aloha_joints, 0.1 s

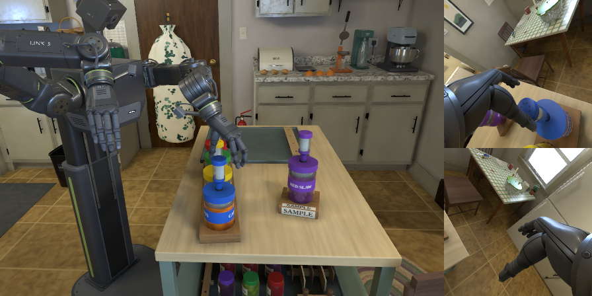R joints 157 54 -141 118 87 -81 88, 477 -309 1185, 0 0 -100, 79 -62 0, 81, tips 13 -10 103, 18 89 104, 3 90 105, -11 90 102, -24 88 86. L joints 98 -8 -91 49 66 -73 59, 647 -111 1088, 0 0 -100, -100 4 0, 79, tips 13 8 104, 20 -82 106, 5 -86 105, -8 -34 56, -18 -32 50. Torso joints 745. Base. Camera 1059 -750 1447, -51 77 -39, 84 54 -2
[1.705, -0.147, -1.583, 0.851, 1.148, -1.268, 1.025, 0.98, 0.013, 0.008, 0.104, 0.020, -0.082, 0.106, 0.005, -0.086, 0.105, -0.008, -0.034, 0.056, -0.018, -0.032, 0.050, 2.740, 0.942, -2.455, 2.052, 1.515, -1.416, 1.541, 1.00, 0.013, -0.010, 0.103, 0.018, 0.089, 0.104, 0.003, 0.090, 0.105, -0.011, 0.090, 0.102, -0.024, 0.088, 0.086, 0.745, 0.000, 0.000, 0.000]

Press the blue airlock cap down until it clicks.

[1.701, -0.158, -1.582, 0.825, 1.147, -1.260, 1.011, 0.92, 0.013, 0.004, 0.106, 0.020, -0.085, 0.105, 0.006, -0.085, 0.106, -0.008, -0.034, 0.056, -0.018, -0.032, 0.050, 2.739, 0.941, -2.455, 2.050, 1.515, -1.415, 1.540, 1.00, 0.013, -0.010, 0.103, 0.018, 0.089, 0.104, 0.003, 0.090, 0.105, -0.011, 0.090, 0.102, -0.024, 0.088, 0.086, 0.744, 0.000, 0.000, 0.000]
